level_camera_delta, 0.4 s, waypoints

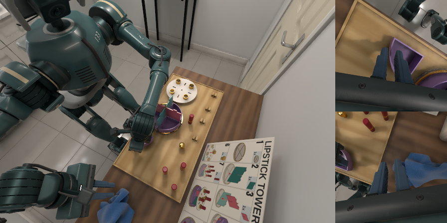R -167 488 25, 47 88 4, 8 0 -100, 14. L -134 623 210, -28 96 4, 14 0 99, 14. Base. Camera 701, 0 86 50, 100 0 0

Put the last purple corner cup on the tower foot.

R500500500 L490538501500501500500 B500500500
